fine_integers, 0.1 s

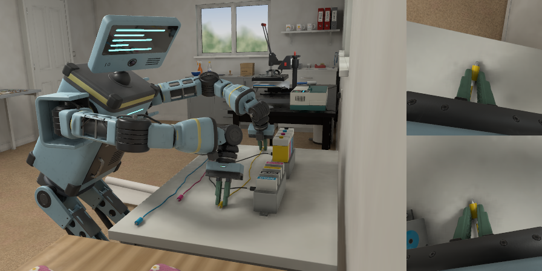R 609 -241 15, 0 -42 -91, -100 1 0, 12. L 619 403 15, 1 43 -90, 100 -3 0, 12. Camera 929 -1283 493, -33 91 -24, 94 33 -3
60948,-24111,1520,19741,-19887,4399,1222,61944,40275,1543,-20125,-19455,-4520,1158

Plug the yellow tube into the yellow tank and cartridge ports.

59661,-24087,3276,20114,-19568,4478,27,60314,40143,3890,-20491,-19133,-4609,27
